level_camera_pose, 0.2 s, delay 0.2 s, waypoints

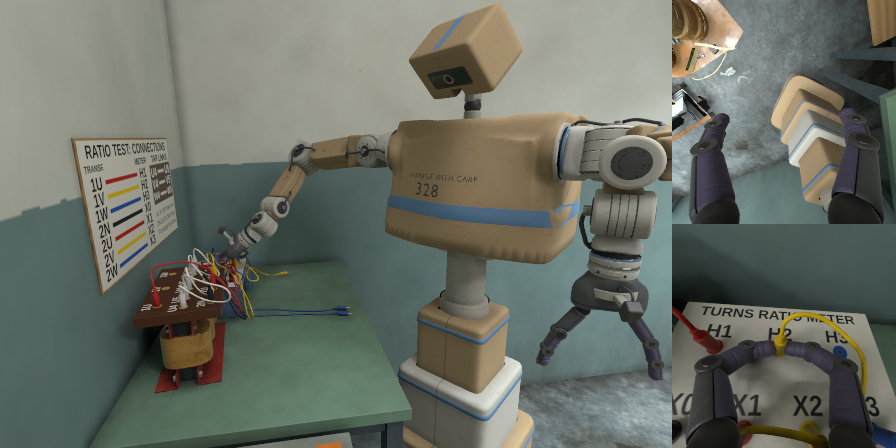R -425 416 1136, -79 61 -8, -14 -5 99, 7, tips 0 -16 130, 0 7 131. L 392 349 497, 0 100 0, -96 0 28, 126, tips 0 75 146, 0 -74 147. Base. Camera 531, -1 23 97, 100 3 0
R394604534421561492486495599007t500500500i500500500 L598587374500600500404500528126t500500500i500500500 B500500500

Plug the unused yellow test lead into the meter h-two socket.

R393604534421561491486496599014t500496500i500509498 B500500501
